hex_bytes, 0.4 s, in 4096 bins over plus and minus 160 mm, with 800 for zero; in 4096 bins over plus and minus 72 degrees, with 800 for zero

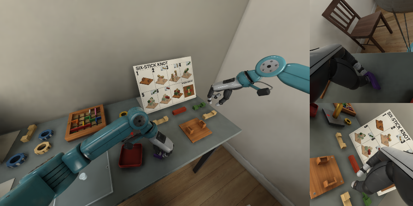R 288 333 384, 0 100 0, -85 0 53, 7, tips 15 31 125, 15 62 126, 6 44 74. L 34 477 201, 0 100 0, -96 0 29, 0, tips 15 -36 124, 16 -54 126, 6 -44 72. Base. Head -14 41. Camera 501, 0 66 75, 100 0 0

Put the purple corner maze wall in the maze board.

800800800800800800EDE8008008008008008008008008007FE80356F801803761FE780080080080C7FA8038007FF7EE800800800800800
